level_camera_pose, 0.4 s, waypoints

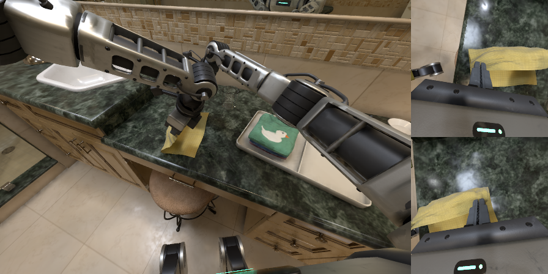R -67 330 522, -50 85 17, 27 -3 96, 2. L -100 330 327, -44 88 18, 39 0 92, 2. Base. Head -6 48. Camera 437, 0 74 67, 100 0 0
R483582380450585517527497596002 L475582332456588518539500592002 B500500500 E500500

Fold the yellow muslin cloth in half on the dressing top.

R490588379449585514524499597004 L482587330452585519538500593004
